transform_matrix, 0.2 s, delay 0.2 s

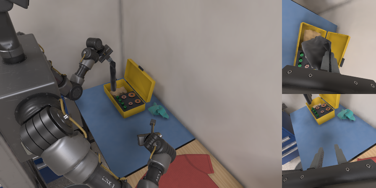R 485 -116 203, 26 70 -67, 94 -35 0, 33. L 566 469 322, 55 16 -82, 83 5 56, 2. Base. Camera 88 -672 1072, 41 64 -65, 85 -52 3
right matrix: 0.233 0.937 0.261 0.485 0.627 -0.350 0.696 -0.116 0.743 0.001 -0.669 0.203; gripper: 0.033
left matrix: -0.130 0.826 0.548 0.566 0.986 0.049 0.159 0.469 0.104 0.561 -0.821 0.322; gripper: 0.002
base: 0.000 0.000 0.000

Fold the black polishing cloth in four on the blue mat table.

right matrix: 0.233 0.937 0.261 0.486 0.627 -0.350 0.696 -0.116 0.743 0.001 -0.669 0.203
left matrix: -0.268 0.821 0.504 0.561 0.961 0.188 0.203 0.475 0.072 0.538 -0.840 0.316; gripper: 0.005
